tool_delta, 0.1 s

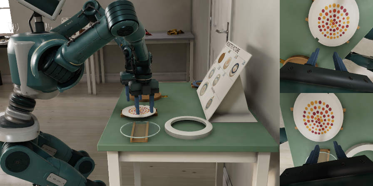R 4 421 1127, 0 100 -1, 97 0 24, 46. L -41 420 1291, 0 100 1, -97 0 -24, 46. Base. Camera 468, -1 29 96, 100 4 0

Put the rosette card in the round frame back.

R499495512 L505501512500500501500 B500500500
